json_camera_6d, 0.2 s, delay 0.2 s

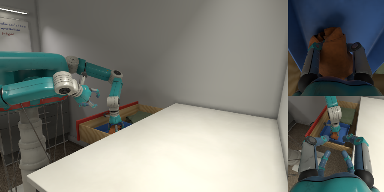R -253 20 879, 25 32 91, 57 71 -41, 50, tips 0 -32 123, 31 0 123, 0 31 123, -31 0 124. L -180 240 1184, 5 95 30, -22 -28 93, 29, tips 0 21 123, 21 0 123, 0 -21 122, -21 0 123. Base. Camera 1177, 2 -98 -21
{"right": {"position": [-0.253, 0.020, 0.879], "rotation": [0.783, -0.621, 0.002, 0.568, 0.714, -0.409], "gripper": 0.050, "thumb": [0.000, -0.032, 0.123], "index": [0.031, 0.000, 0.123], "middle": [0.000, 0.031, 0.123], "ring": [-0.031, 0.000, 0.124]}, "left": {"position": [-0.180, 0.240, 1.184], "rotation": [-0.974, 0.116, -0.195, -0.221, -0.284, 0.933], "gripper": 0.029, "thumb": [0.000, 0.021, 0.123], "index": [0.021, 0.000, 0.123], "middle": [0.000, -0.021, 0.122], "ring": [-0.021, 0.000, 0.123]}, "base": [0.000, 0.000, 0.000]}

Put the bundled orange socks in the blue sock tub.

{"right": {"position": [-0.253, 0.020, 0.879], "rotation": [0.783, -0.622, 0.002, 0.568, 0.714, -0.409], "gripper": 0.050, "thumb": [0.000, -0.032, 0.123], "index": [0.031, 0.000, 0.123], "middle": [0.000, 0.031, 0.123], "ring": [-0.031, 0.000, 0.123]}, "left": {"position": [-0.181, 0.242, 1.183], "rotation": [-0.974, 0.105, -0.198, -0.220, -0.275, 0.936], "gripper": 0.028, "thumb": [0.000, 0.020, 0.123], "index": [0.020, 0.000, 0.123], "middle": [0.000, -0.021, 0.122], "ring": [-0.021, 0.000, 0.123]}, "base": [0.000, 0.000, 0.000]}
